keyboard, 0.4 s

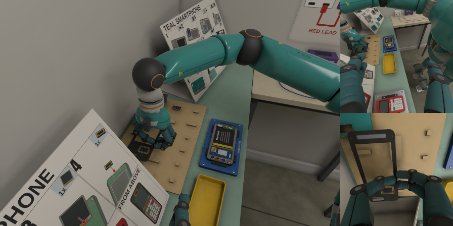R -49 488 391, 0 100 -1, 95 0 -31, 0, tips 0 -10 129, 12 8 130, -12 8 130. L 74 319 96, 37 50 78, 87 11 -48, 126, tips 0 75 145, 12 -74 147, -12 -74 147. Camera 536, -1 68 73, 100 2 0

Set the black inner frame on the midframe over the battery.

R> d89 r9 w6 x1
